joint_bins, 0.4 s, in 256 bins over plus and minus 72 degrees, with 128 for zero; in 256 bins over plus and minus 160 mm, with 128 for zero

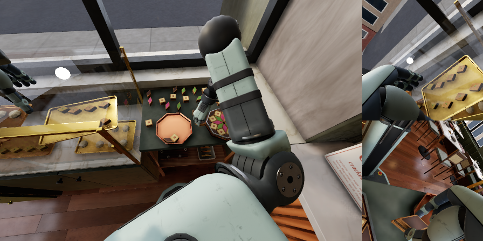R joints 122 5 -42 109 -69 -36 -114, 354 -284 62, 1 -1 -100, -37 93 -1, 11, tips 13 21 105, 13 53 105, 5 37 58, -9 35 51. L joints 163 30 54 105 66 -26 -19, 471 166 393, 0 0 -100, -100 0 0, 81, tips 13 10 103, 18 -89 104, 3 -89 105, -11 -90 102. Torso joints 837. Base. Head -30 58. Camera 114 -35 615, 46 -26 -85, -50 -87 0

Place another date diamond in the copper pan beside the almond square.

129 105 137 134 129 128 118 0 128 128 128 128 128 128 128 128 128 128 128 128 128 128 128 128 128 128 128 255 128 128 128 128 128 128 128 128 128 128 128 128 128 128 128 128 128 128
